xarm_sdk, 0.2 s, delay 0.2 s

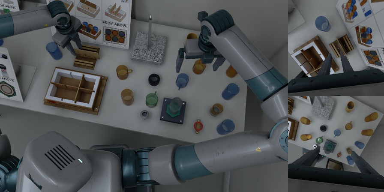R 415 -438 330, 0 0 -100, 0 -100 0, 128. L 625 60 141, -1 0 -100, 81 -59 0, 34. Base. Camera 35 -215 1150, 32 -3 -95, -5 -100 1
right.set_servo_cartesian([414.8, -437.8, 329.9, -179.9, 0.1, 0.0])
right.set_gripper_position(850)
left.set_servo_cartesian([624.9, 59.8, 140.8, -179.8, 0.2, 53.7])
left.set_gripper_position(224)
base.move(0.0, 0.0, 0.0)

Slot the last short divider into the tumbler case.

right.set_servo_cartesian([414.7, -437.7, 329.8, -179.9, 0.1, 0.0])
left.set_servo_cartesian([660.5, 60.7, 123.9, -180.2, 0.0, 72.0])
base.move(-0.1, -0.1, 0.0)
